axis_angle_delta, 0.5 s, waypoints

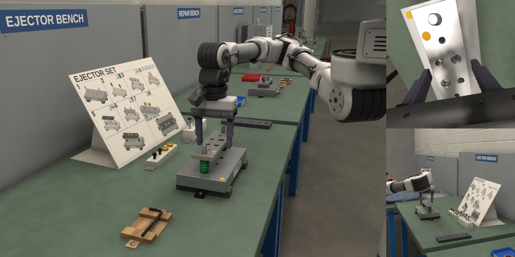R 551 125 104, -1 0 -100, 97 23 -1, 70. Base. Camera 110 861 435, 54 -78 -32, -83 -56 -2

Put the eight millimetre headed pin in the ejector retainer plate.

position: 2.1 0.3 3.5; rotation: 0.25 -0.44 -0.86 15.4
base: 0.0 0.0 0.0
